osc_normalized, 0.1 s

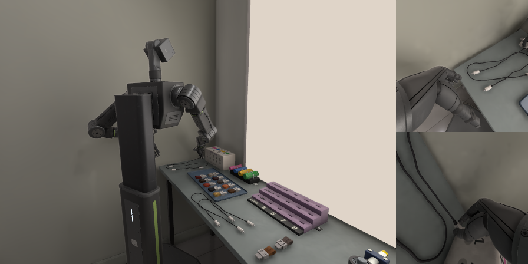R 582 63 55, 32 -18 -93, 47 88 -1, 4, tips 13 27 104, 13 49 106, 6 37 55, -8 35 49, -18 35 44. L 262 233 140, 9 -65 -75, -57 -65 50, 81, tips 13 10 103, 18 -89 104, 3 -90 105, -11 -90 102, -24 -88 86. Base. Camera -735 -809 574, 81 56 -19, 56 -83 -2

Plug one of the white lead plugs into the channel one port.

[0.000, 0.000, 0.000, 0.000, 0.000, 0.000, 1.00, 0.000, 0.000, 0.000, 0.000, 0.000, 0.000, 0.000, 0.000, 0.000, 0.000, 0.000, 0.000, 0.000, 0.000, 0.000, 0.000, 0.000, 0.000, 0.000, 0.000, 0.000, -1.00, 0.000, 0.000, 0.000, 0.000, 0.000, 0.000, 0.000, 0.000, 0.000, 0.000, 0.000, 0.000, 0.000, 0.000, 0.000, 0.000, 0.000, 0.000]
